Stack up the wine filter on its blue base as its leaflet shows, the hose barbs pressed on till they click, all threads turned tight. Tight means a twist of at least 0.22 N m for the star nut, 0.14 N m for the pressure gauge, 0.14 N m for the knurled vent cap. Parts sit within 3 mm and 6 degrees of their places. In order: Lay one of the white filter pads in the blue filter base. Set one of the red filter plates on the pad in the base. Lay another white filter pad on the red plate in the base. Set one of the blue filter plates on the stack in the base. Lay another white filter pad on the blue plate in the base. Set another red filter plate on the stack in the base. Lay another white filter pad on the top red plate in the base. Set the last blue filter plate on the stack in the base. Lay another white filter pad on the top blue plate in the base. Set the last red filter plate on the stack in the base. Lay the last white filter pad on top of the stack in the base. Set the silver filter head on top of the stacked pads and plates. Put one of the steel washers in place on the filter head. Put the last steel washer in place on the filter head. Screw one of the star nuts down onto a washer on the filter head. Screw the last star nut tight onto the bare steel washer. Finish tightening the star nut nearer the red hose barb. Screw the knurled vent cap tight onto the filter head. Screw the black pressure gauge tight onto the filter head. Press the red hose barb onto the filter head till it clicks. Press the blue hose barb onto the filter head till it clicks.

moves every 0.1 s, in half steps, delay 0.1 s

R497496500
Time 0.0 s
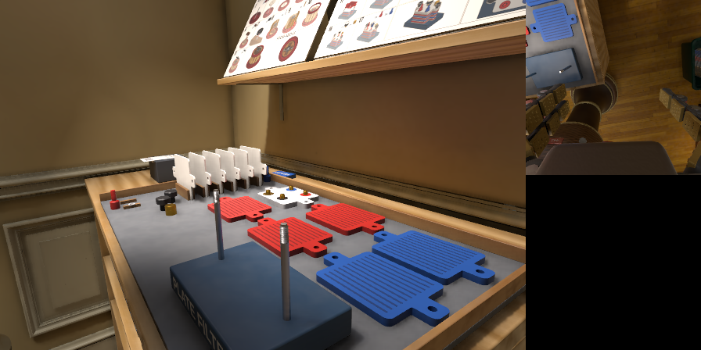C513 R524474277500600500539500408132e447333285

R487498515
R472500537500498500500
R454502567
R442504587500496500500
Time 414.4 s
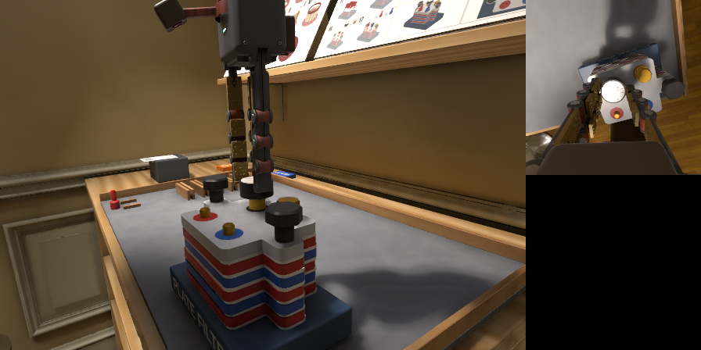C513 R499519339500600500519500402038e456356318

R498498496500626500500
R498498496499626499500
R498498496497624500500
R498498496500624500500
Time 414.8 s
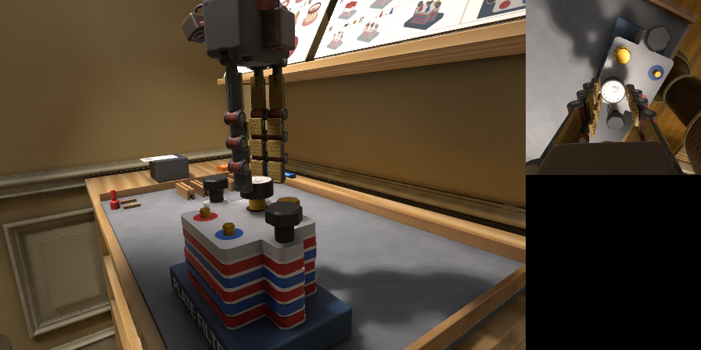C513 R499519339500600500436500424038e456356318

R498498496500624500500
R498498496499624501500
R498498496499624501500
R498498496499624501500
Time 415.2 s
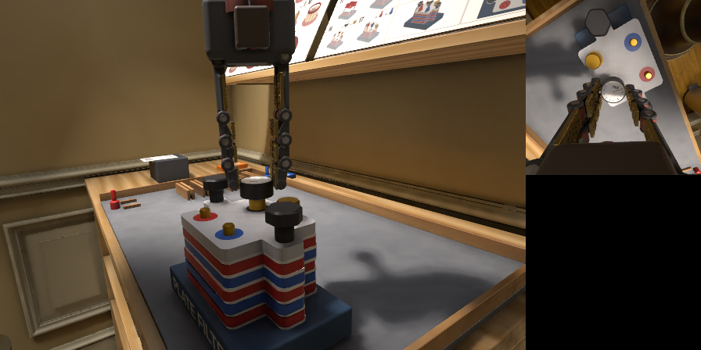C513 R499519339500600501400500500038e457356318

R498498496500624500500
R498498496500594500500
R498498496499546501500
R498496496499512501500
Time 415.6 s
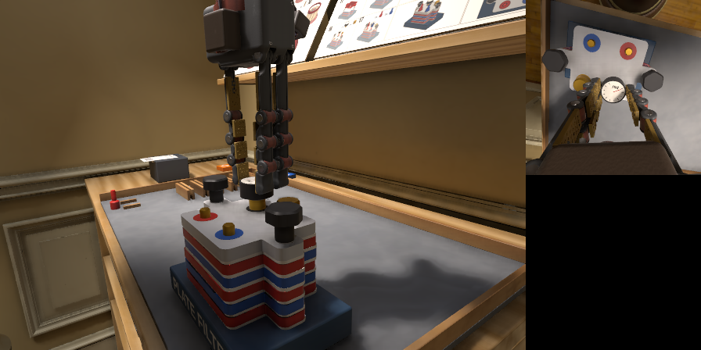C513 R499519339500600501432500573038e457356318

hold
R498496496500500500510
R498496496500500500507
hold
hold
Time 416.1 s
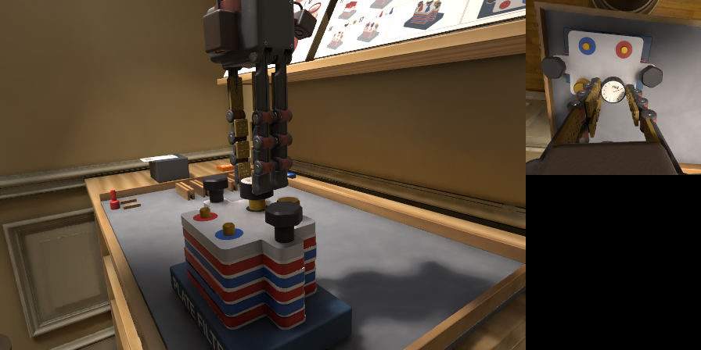C513 R499519339500600500436500577038e457356319

hold
hold
R499498499500498500500
R499498499500470500500
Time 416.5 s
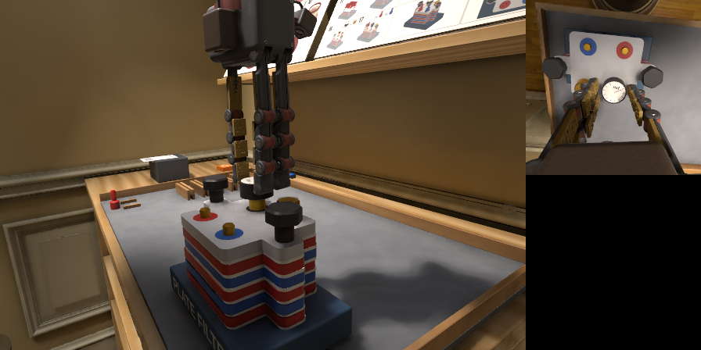C513 R499519339500600500436500577045e457356319

R499498499500424500500
R500498497500392500500
R498498496500380500500
R498496496501380501500
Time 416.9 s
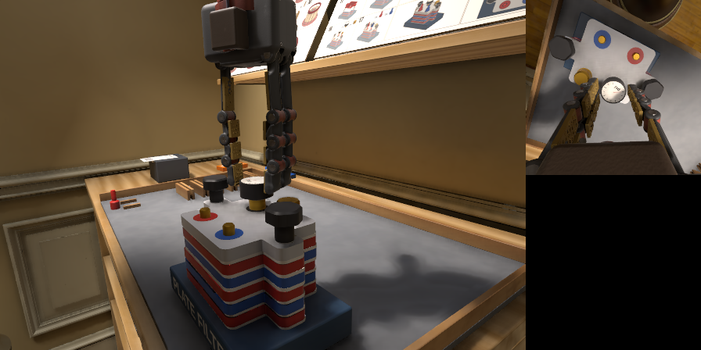C513 R499519339500600500405500532045e457356319

R497496497501380501500
R500496497503380500500
R500498497501380499500
R500496497500380500500
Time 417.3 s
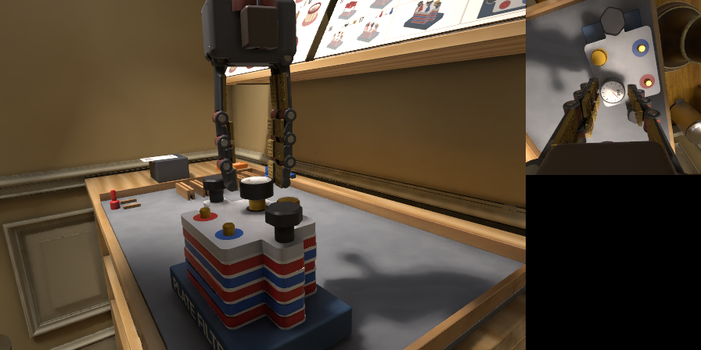C513 R499519339500600500414500450045e457356319

R497498497500378500500
R500496497500378500500
R498498496500380500500
R500496497500380500500
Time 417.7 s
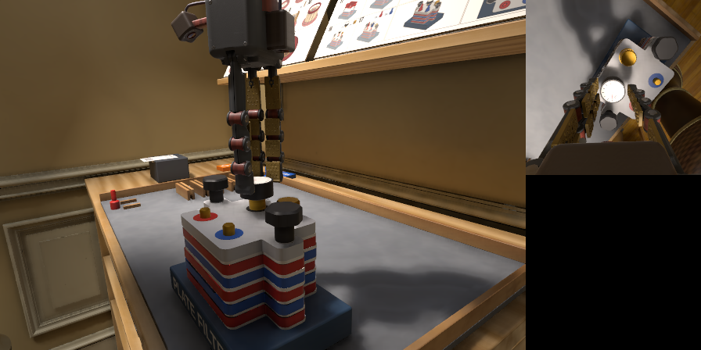C513 R499519339500600500471500404045e457356319

R499498499501380501489
R500496497501410501500
R500498497500456500500
R500496497
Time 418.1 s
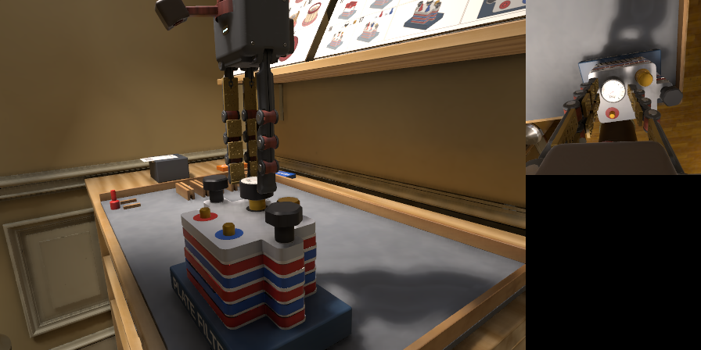C513 R499519339499600500547500412045e457356319

hold
hold
hold
hold
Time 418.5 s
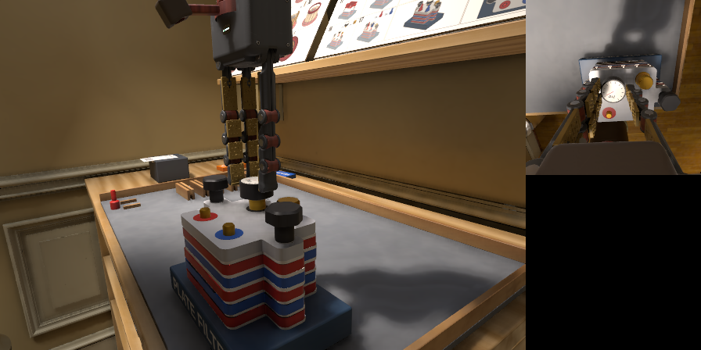C513 R499519339500600500552500414039e457356319

hold
R498498496500524500500
R498498496500562500500
R498498496500590500500
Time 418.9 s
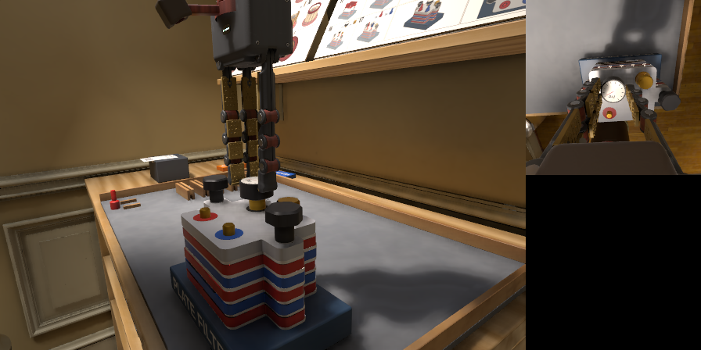C513 R499519339500600500547500412038e457356319

R498498496500600500500
R498498496500600500500
R498498496500600500500
R498498496500602500500
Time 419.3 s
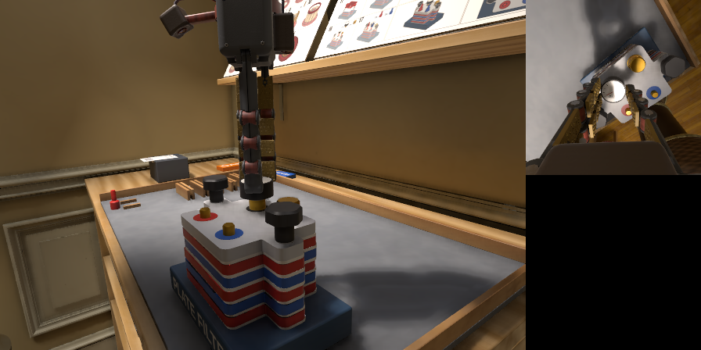C513 R499519339500600500483500401038e457356319

R498498496499602499500
R498498496499588499500
R498498496500568500500
R498498496500556500500
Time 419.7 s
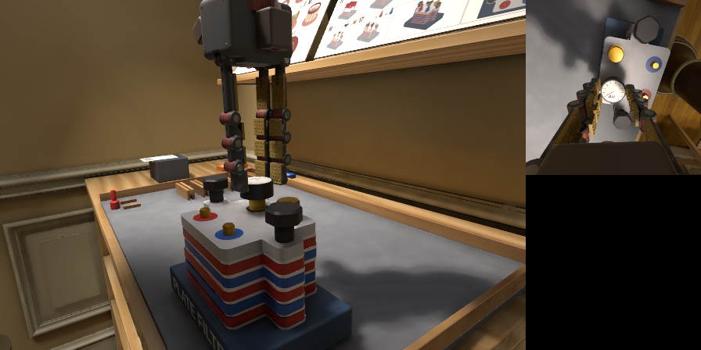C513 R499519340500600500425500434038e457356319

R498498496500552500500
R498498496500550500500
R498498496500550500500
R498498496500550500500
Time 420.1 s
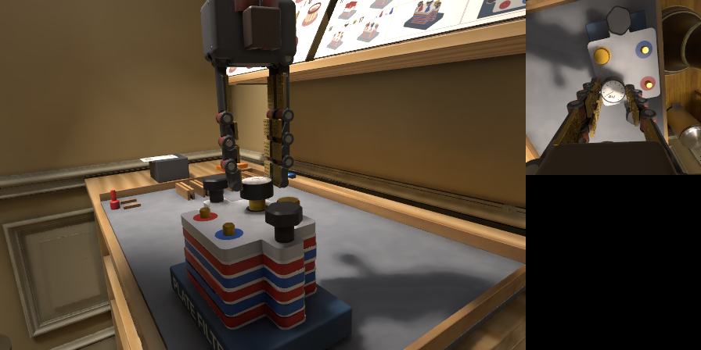C513 R499519340500600500406500466038e457356319

R498498496500550500500
R498498496500550500500
R498498496500550500500
R498498496500542500500
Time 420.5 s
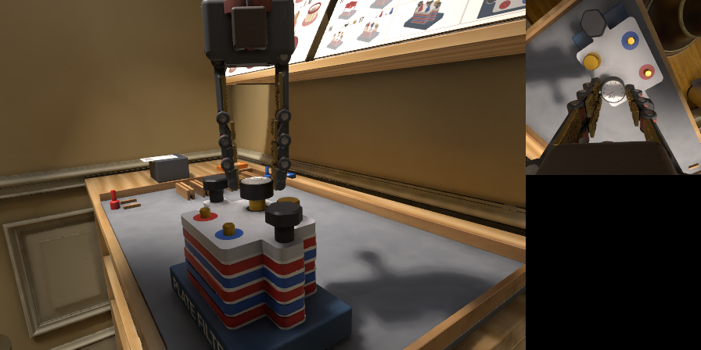C513 R499519340500600501400500500038e457356319

R498498496499530501500
R500496497500498500500
R499496499
hold
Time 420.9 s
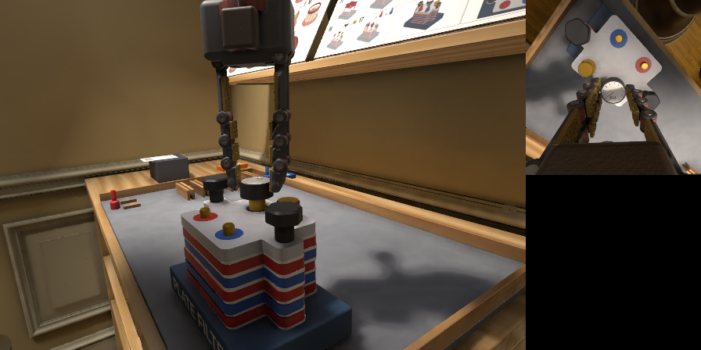C513 R499519339500600500402500518038e457356319

hold
hold
R499496499501498499510
R499496499501498499507
hold
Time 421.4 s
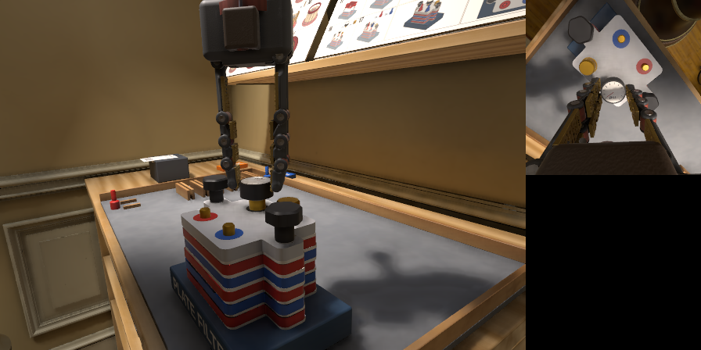C513 R499519339500600501401500515038e457356319

R499496499500500500500
hold
hold
R500498497
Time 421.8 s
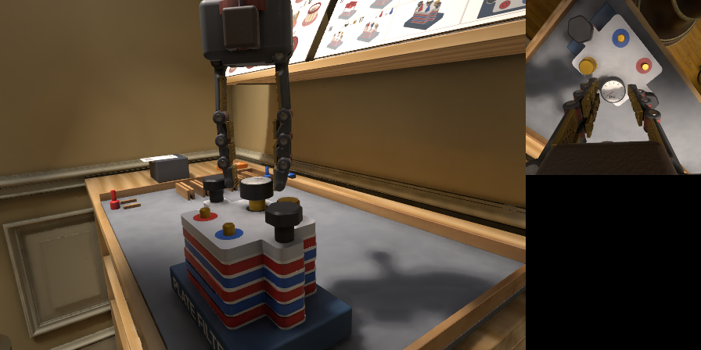C513 R499519340500600501401500515045e457356319

hold
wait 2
R497480497500500500489
R493466502500498500500
R473462524501488499500
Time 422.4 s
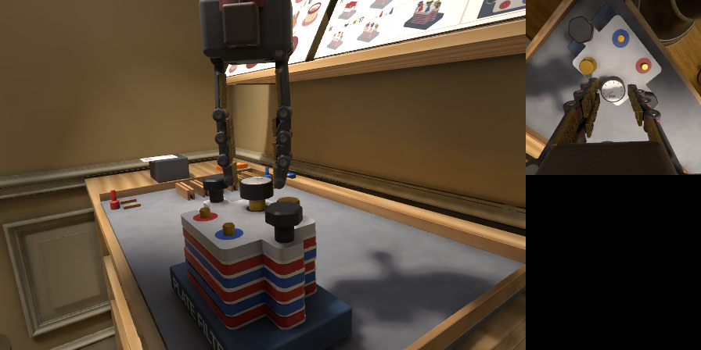C513 R499517340500600501401500515045e456355319

R448472550500478500500
R429480568500474500500
R425486578501474501500
R421496577501474501500
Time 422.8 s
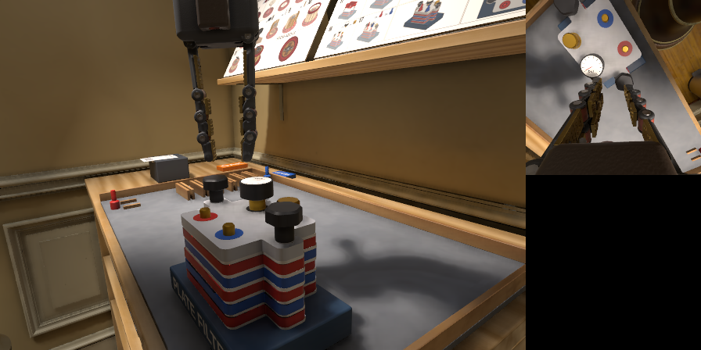C513 R489512351501600500400501500034e448350322

R422500576501476501500
R422504576501478501500
R423506578501480501500
R421512577501480501500
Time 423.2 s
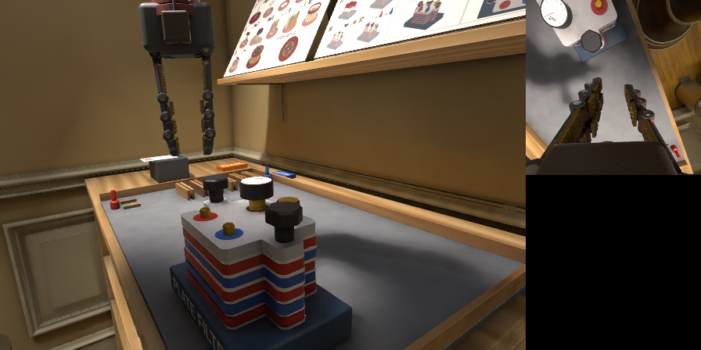C513 R471513370501600500402501482034e438350334

R423514578501482501500
R422516576501482501500
R424516577503482503500
R424520577503482503500
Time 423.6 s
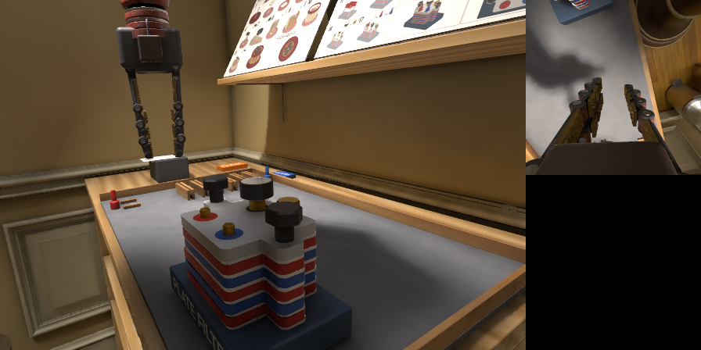C513 R458516384501600500404501470034e432353343

R422522576501482501500
R422524576501482501500
R424526577501482501500
R425528575501482501500
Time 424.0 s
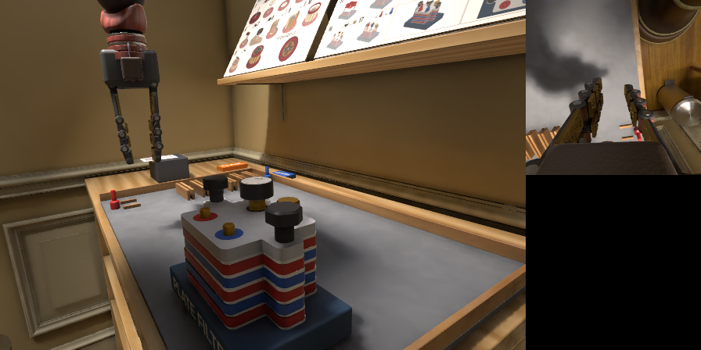C513 R442521401501600500409501458034e424358354

R425528573501480501500
R425530573503480503500
R425532575503480503500
R427534574501478501500
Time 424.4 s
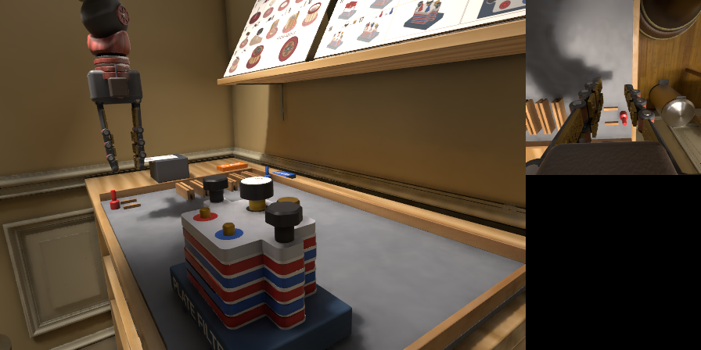C513 R427527417501600500416500446034e416366365

R428536572501476501500
R433536566501476501500
R441534557501478501500
R456528544501482501500
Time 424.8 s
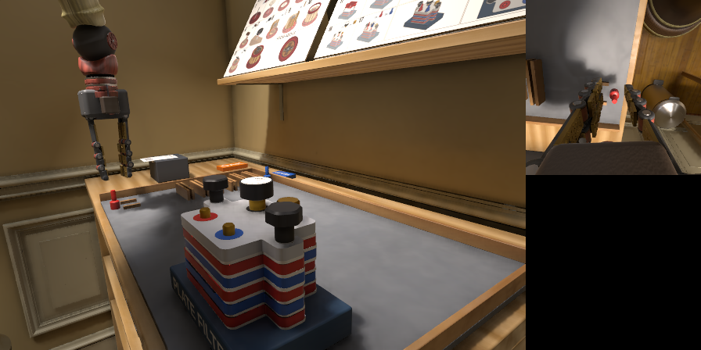C513 R414535432501600499426500433034e407376375

R468518530503486503500
R484506515
R495500503
hold
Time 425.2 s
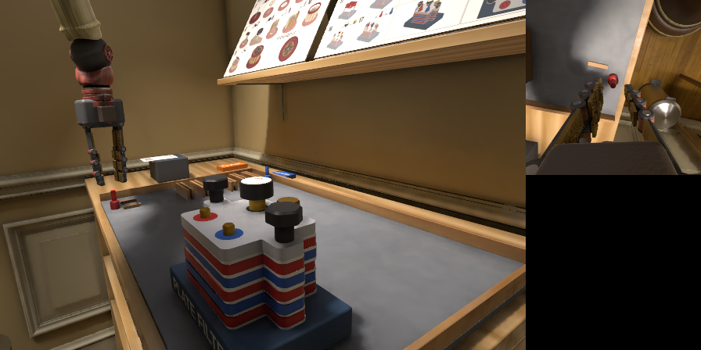C513 R408539438500600500431500427034e403381379

hold
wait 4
R500496497
hold
hold
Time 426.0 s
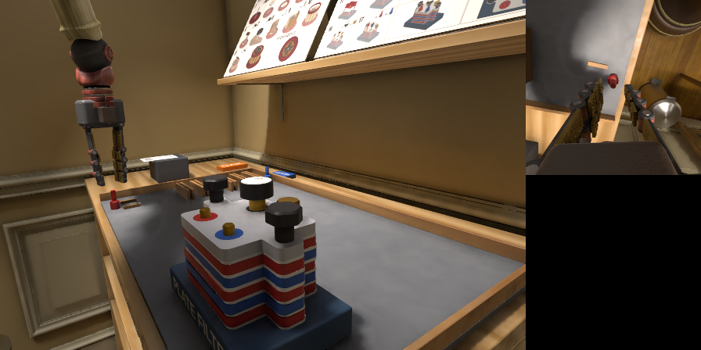C513 R408539438499600500431500427034e403382379

R499512499
R499528499500500497500
R498536496
R499532499
R500530497
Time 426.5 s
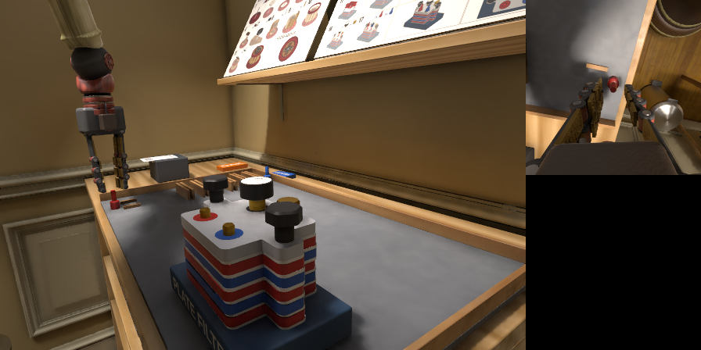C513 R408545438501600500431500427034e403387382

R500526497
R500514497
hold
hold
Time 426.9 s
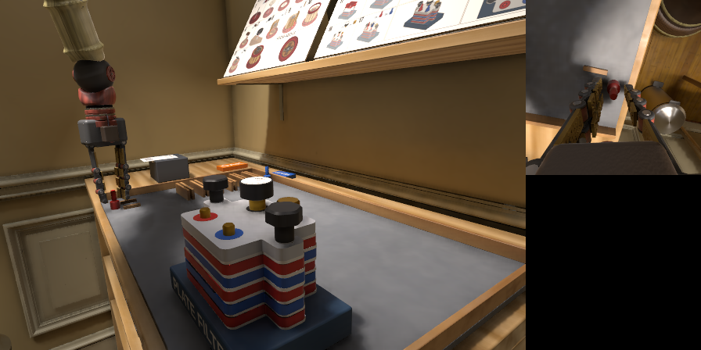C513 R408550438501600500431500427034e403390383

R498496496501500501472
hold
R500496497500500500500
hold
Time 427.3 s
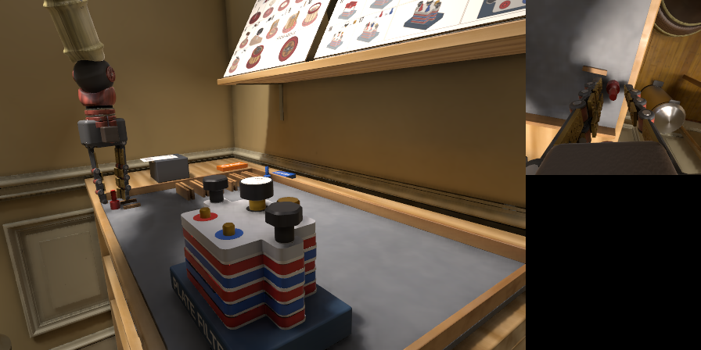C513 R408550438500600500431500427034e403390383

R499496499
hold
hold
hold
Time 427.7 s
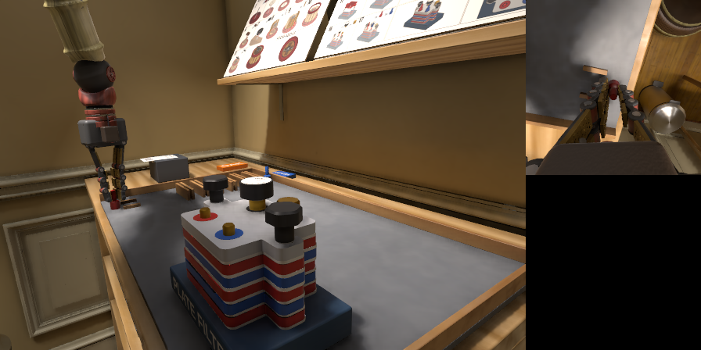C513 R408550438500600500431500427011e403390383

hold
hold
hold
R499496499500500500504
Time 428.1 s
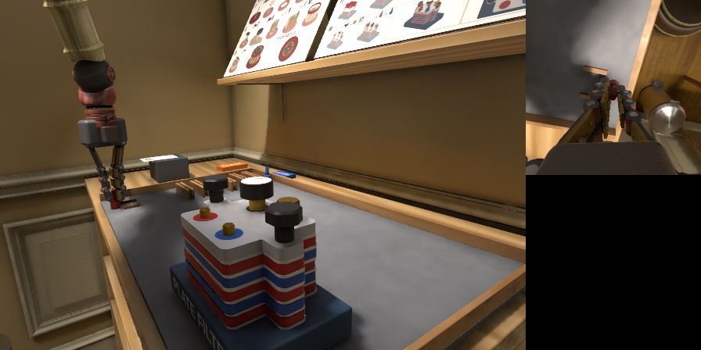C513 R408550438500600500431500427009e403390383

hold
hold
hold
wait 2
R500482497
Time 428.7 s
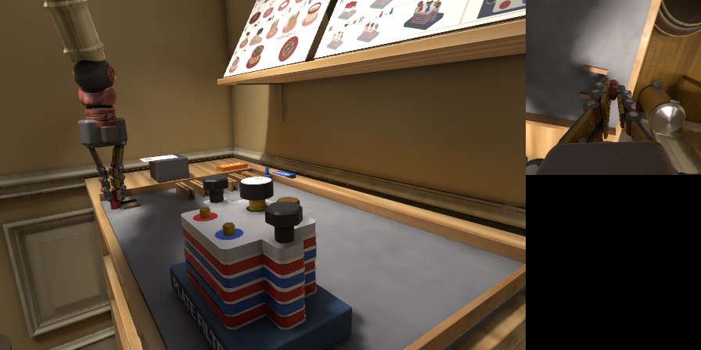C513 R408550438500600500431500427010e403391383

R502464494
R512438481500510500500
R525420463500520500500
R540418442500526500500
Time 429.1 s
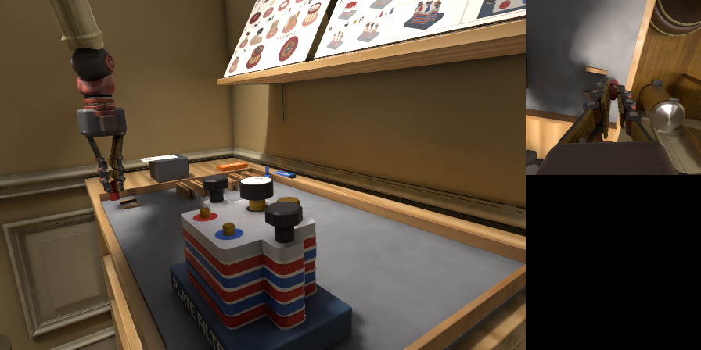C513 R410542436500600500428500430010e404385381

R551426430500524500500
R559438421499522499500
R560444420499520499500
R563454414497518500500
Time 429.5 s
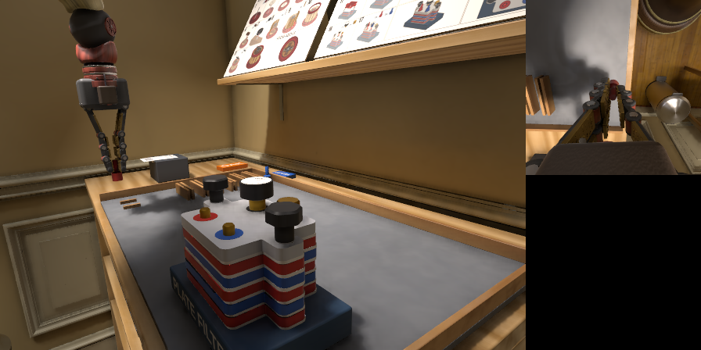C513 R420528422500600502418501443010e409369370

R564458413497516500500
R565462411497516500500
R565464411499516499500
R567470410499516499500
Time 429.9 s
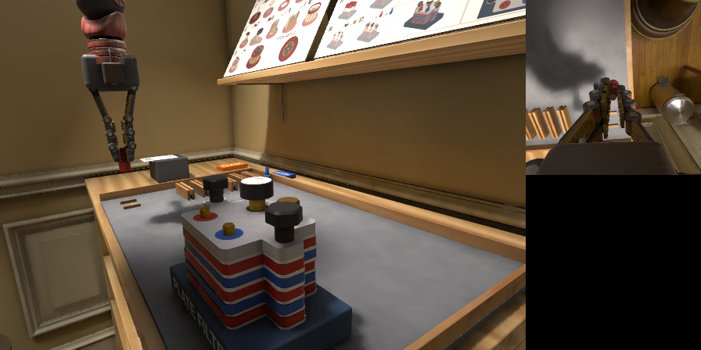C513 R433520404500600501412500453010e417359358

R567472410499516499500
R567474410499514499500
R568476408499514499500
R568478408499514499500
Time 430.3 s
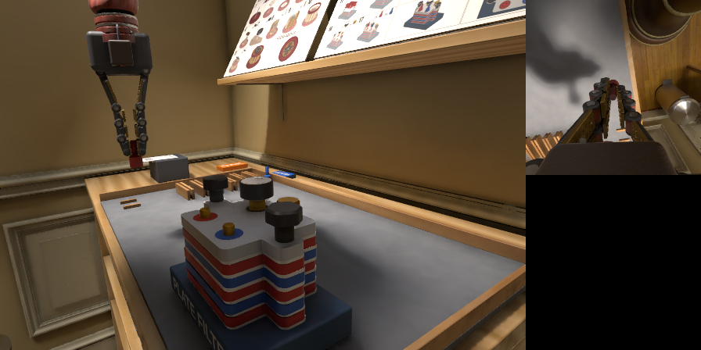C513 R447515386500600501407500463010e424352346

R568480408497516497500
R568484408497516497500
R568486408499516499500
R569490407497516500500
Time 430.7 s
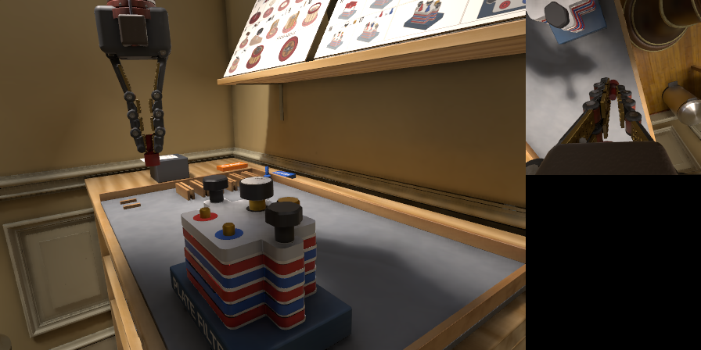C513 R462511365500600501403500475010e433347331

R569492407499518499500
R568496405499520499500
R567500407499522499500
R564508415497524497500
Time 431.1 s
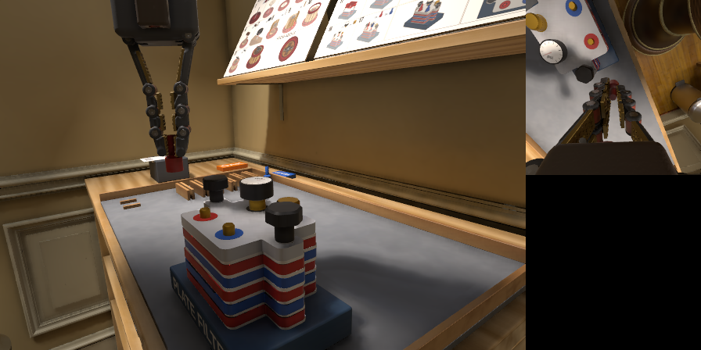C513 R474510348500600502401500487010e439346323

R556516424497526497500
R539522447497522497500
R524522467499516499500
R510514485499508499500
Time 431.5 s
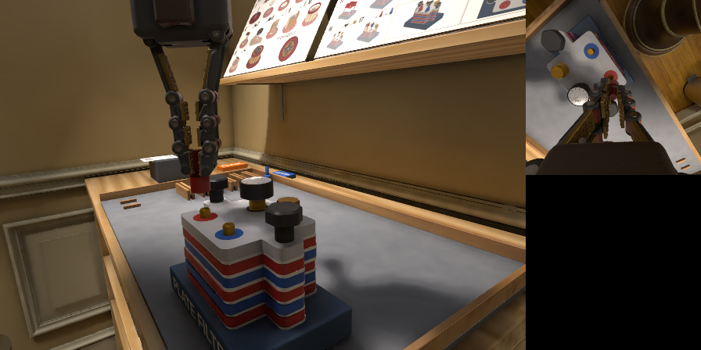C513 R484514335500600501400500503010e447348316

hold
hold
hold
hold
